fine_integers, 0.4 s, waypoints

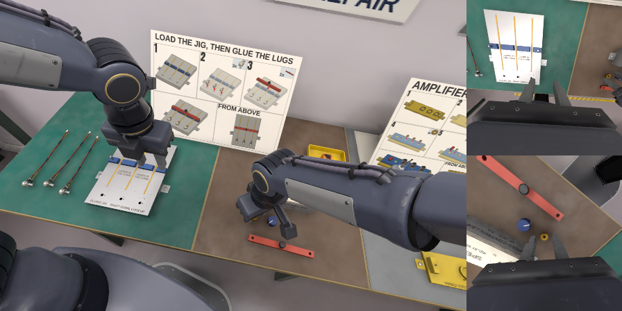R 389 -133 33, 0 0 -100, -78 63 0, 33. L 351 123 163, 0 0 -100, 22 -98 0, 37. Base. Camera 178 -111 575, 54 16 -83, 40 -91 8
38853,-13330,3281,13513,-28297,36,3263,35082,12260,16327,31221,3485,25,3667,0,0,0

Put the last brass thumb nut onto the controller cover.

38823,-13279,1627,13513,-28311,35,3263,35090,12259,16325,31226,3484,25,3667,-1,5,1
